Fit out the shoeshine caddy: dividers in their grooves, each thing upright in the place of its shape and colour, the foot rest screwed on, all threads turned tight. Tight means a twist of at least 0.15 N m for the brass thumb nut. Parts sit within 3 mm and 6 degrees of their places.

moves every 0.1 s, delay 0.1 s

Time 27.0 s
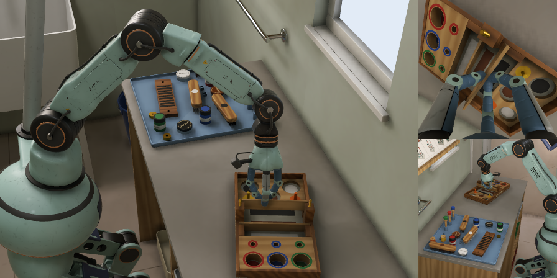C538 R536777551500593463501537593003t500488646i506505644m494505644e461678589

R501503499
R500502500
R500502501
R500502502
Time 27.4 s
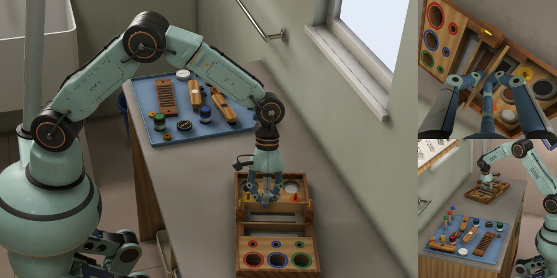C538 R537779551499593463501537593003t500488646i506505644m494505644e462679588

R500502502501500500500
R500502500504500500500
R500502498508500500500
R500502496511500500500
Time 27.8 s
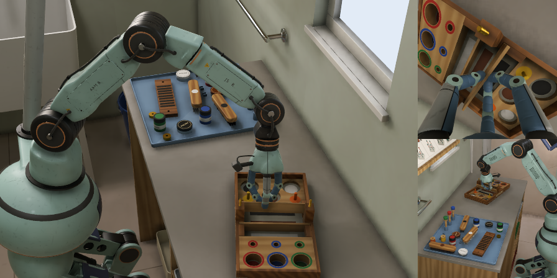C538 R537779551499594466501534594003t500488646i506505644m494505644e462679588

R500503495512500499500
R500504496512500499500
R500504496511500500500
R500504497509500500500
